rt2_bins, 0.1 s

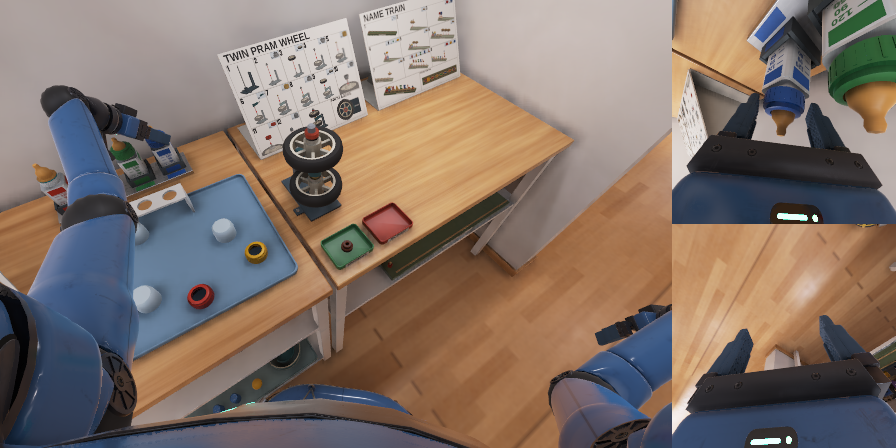R 367 -642 711, 0 0 -100, 0 100 0, 94. L 714 592 904, 59 -15 -80, 24 97 0, 66. Base. Head 7 55. Camera 102 9 1447, 57 7 -82, 12 -99 0

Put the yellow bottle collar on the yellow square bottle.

0 128 128 128 128 128 128 0 128 128 128 128 128 128 75 128 128 128 128 128
